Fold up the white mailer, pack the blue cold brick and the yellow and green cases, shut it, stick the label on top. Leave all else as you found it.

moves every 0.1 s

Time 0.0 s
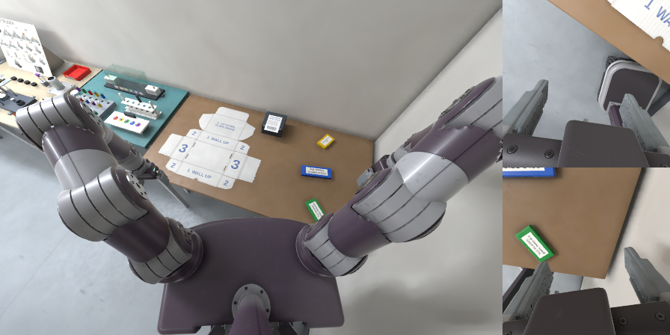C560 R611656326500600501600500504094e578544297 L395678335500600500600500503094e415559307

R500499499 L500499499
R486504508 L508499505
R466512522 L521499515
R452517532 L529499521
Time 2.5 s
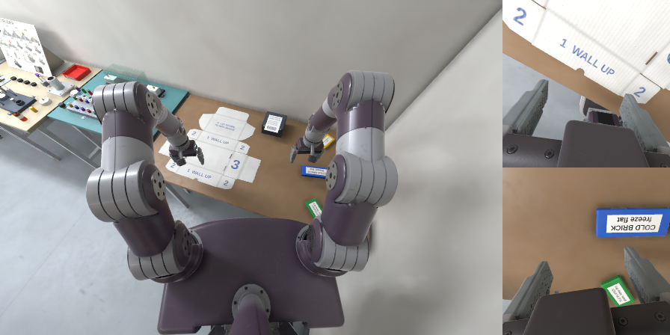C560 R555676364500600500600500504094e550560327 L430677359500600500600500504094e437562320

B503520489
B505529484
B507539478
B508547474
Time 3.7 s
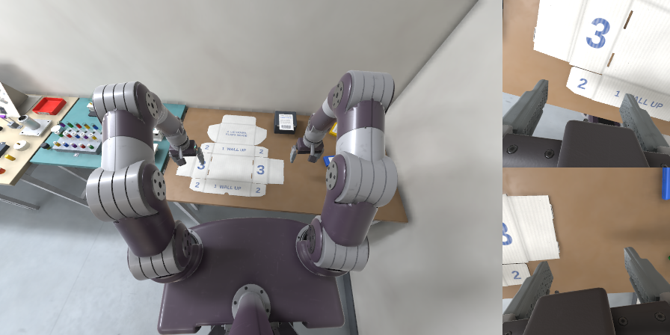C560 R555676364500600500600500504094e551560327 L430677360500600500600500504094e438562321

B510558467
L501499499 B509552470
B508546474
R502500499 B507538479
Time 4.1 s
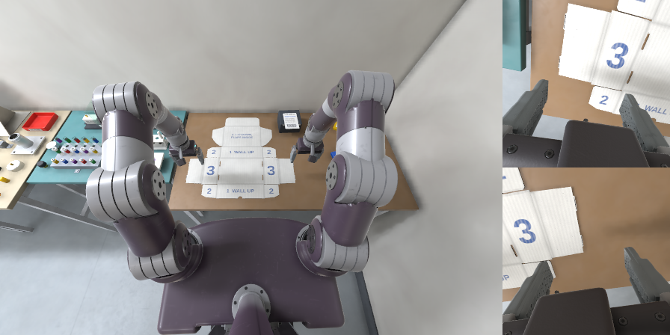C560 R555676364500600500600500504094e552560327 L430677359500600500600500504094e438562320

B505528484
B503518489
B501508495
hold
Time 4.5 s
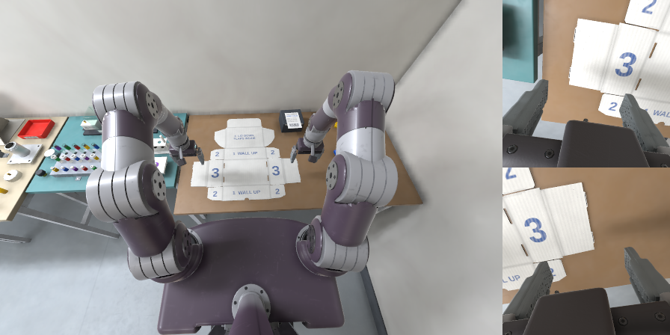C560 R556676364500600500600500504094e552560326 L431677359500600500600500504094e439562320

hold
hold
hold
R484504515 L509505515500500499500
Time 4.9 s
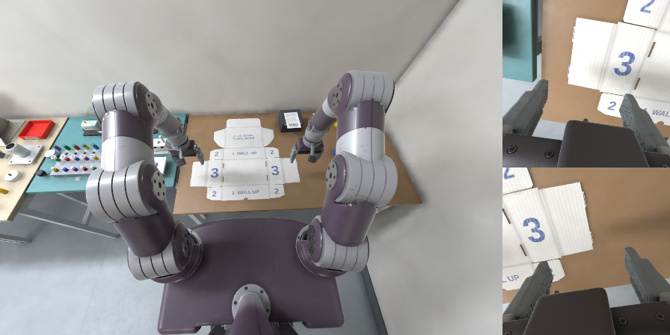C560 R555676364500600500600500504094e550560327 L430677359500600500600500504094e437562320

R470509530500500501500 L520509530
R465512537500500502500 L525512537500500498500
R465512538 L525511537
R464511537501499502500 L525511536501500498500
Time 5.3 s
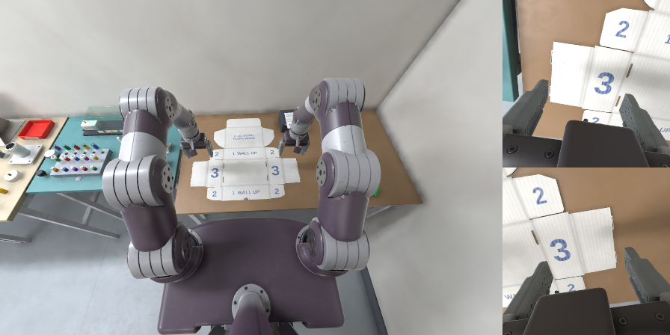C560 R543680376499600499600501504094e543570334 L438681371502600499600498504094e442571328

R464510536501499503500 L525510535501500498500
R464511536 L524511536501499498500
R467511534501500502500 L523510534501499498500
R478507522 L515506521
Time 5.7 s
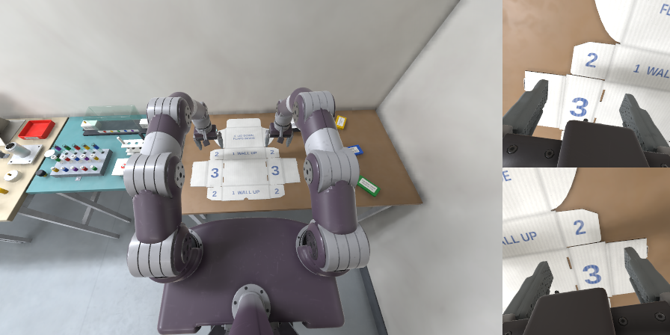C560 R526686393496600499600504505094e535584341 L450686389505600499600496505094e447584336

L506501507
hold
L500498498
hold
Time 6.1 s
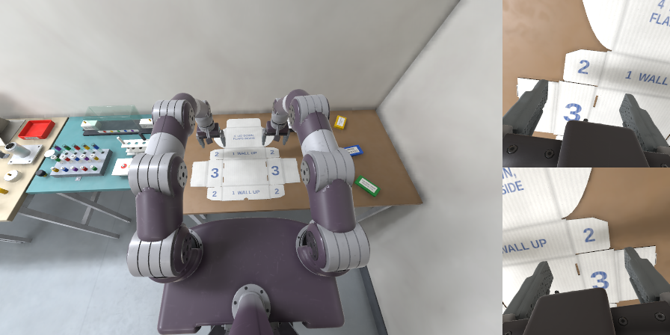C560 R524686395495600500600505504094e534585341 L451687391505600500600495505094e448585336

hold
R500500500
hold
R501499499
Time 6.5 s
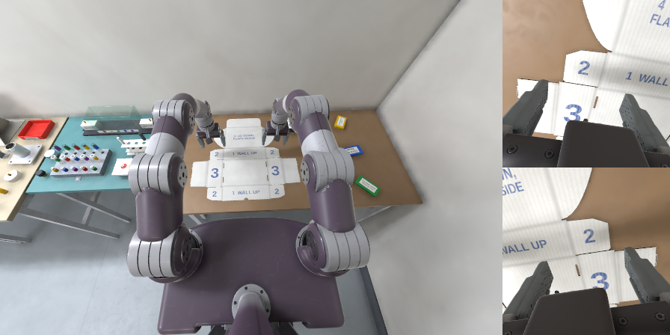C560 R524687395495600500600505504094e534586341 L451687391505600500600495505094e448586336

hold
hold
hold
R500513498 L500513499
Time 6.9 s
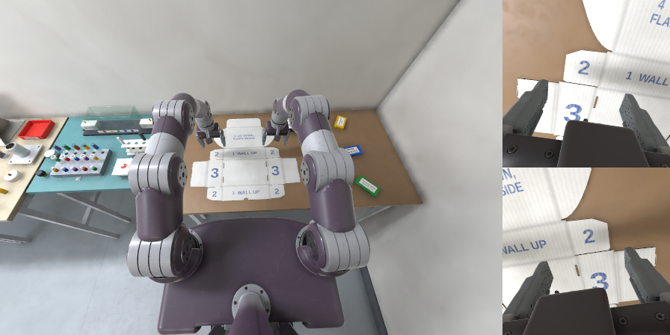C560 R524687396495600500600505504094e534586341 L451687391505600500600495505094e448586336

R500527498 L500527499
R500534498 L500534499
R501532499 L500532499
R501530498 L501530498
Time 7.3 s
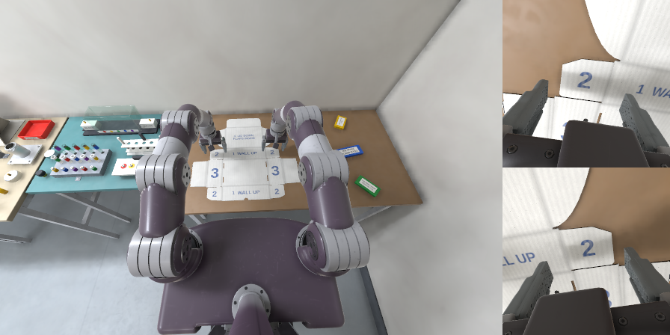C560 R524702395495600499600505504094e534596343 L451702390505600500600495505094e448596338

R501527498 L501527498
R500520498 L500519498
R500511498 L500511499
R499504499 L501505499
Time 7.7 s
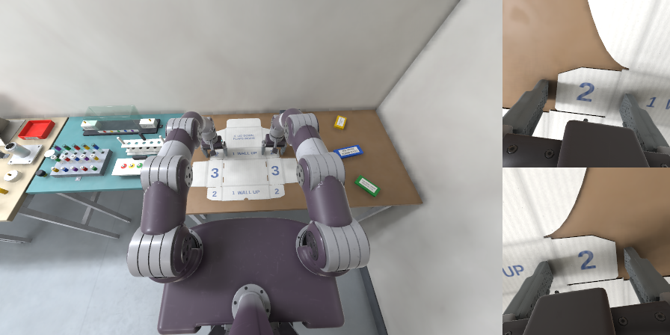C560 R524709395495600500600505504094e534604344 L451709391505600500600495505094e448604340

R498503499 L502503499
R496503499 L505502499
R493503498 L508502499
R490502498 L509501500
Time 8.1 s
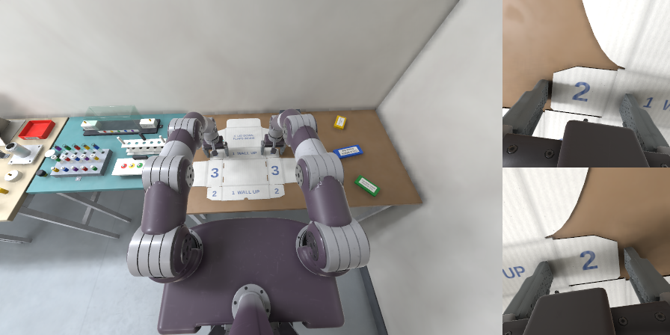C560 R523709396497600500600503504094e533605344 L452709391504600500600496505094e449604340

R490502498 L508501500500501498500
R493502498 L505501499
L504501499
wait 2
R496497499 L503496499
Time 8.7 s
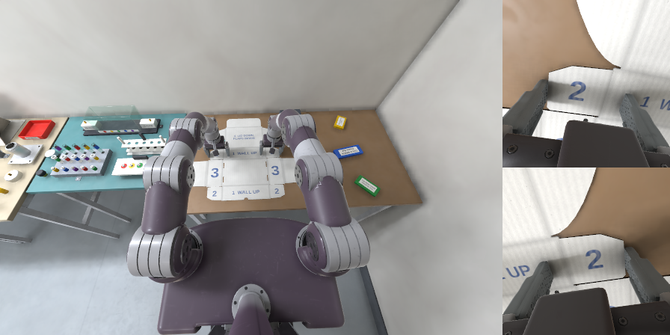C560 R522709395497600500600503504094e532605344 L454709391503600500600497505094e450605340

R497491499 L503490499
R496484499 L505484499
R494480497 L507480499
R492480497 L509480499
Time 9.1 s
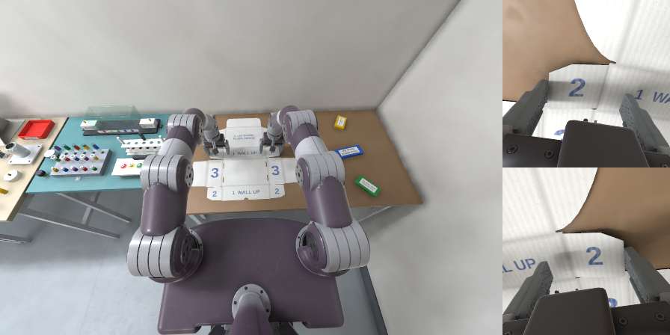C560 R522705395496600500600504504094e532600343 L454705390504600500600496504094e450599339

R490482498 L510482499
R492488499 L509489499
L505495499
R503501499 L497501499
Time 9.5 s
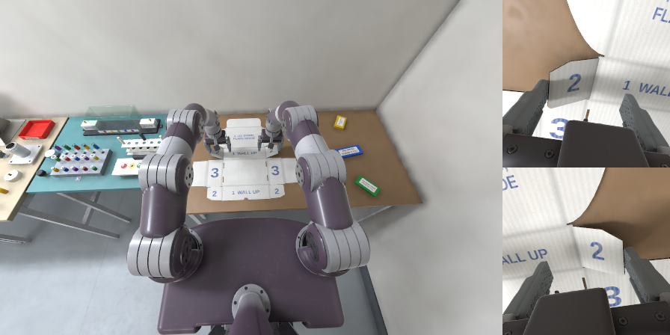C560 R519699395496600500600504504094e531596343 L457699391504600501600496504094e452595339

R509505499 L491505499
R511513500 L489513498
R509519500 L491520498
R504518499 L496518499
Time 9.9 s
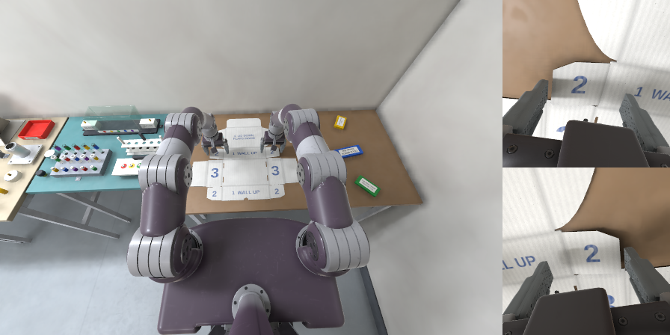C560 R523704395495600500600505504094e533600343 L453705391505600500600495504094e449600339

R500512499 L500512499
R496505498 L504505499
R494499498 L506500499
R493491498 L507490499
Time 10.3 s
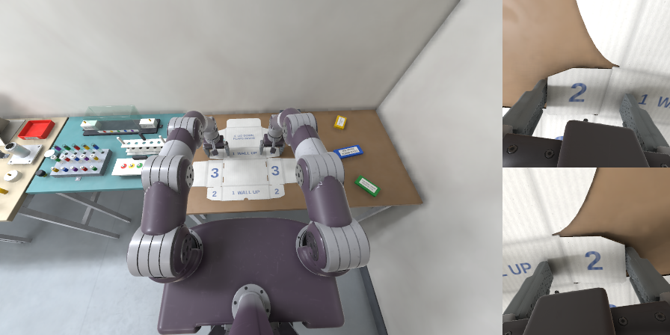C560 R522708394495600500600505504094e532603343 L454708391505600500600495504094e450603339

R493484499 L508483499
R489481498 L512481499
R486482498500500501491 L515483500500500499491
R485486498 L515486500
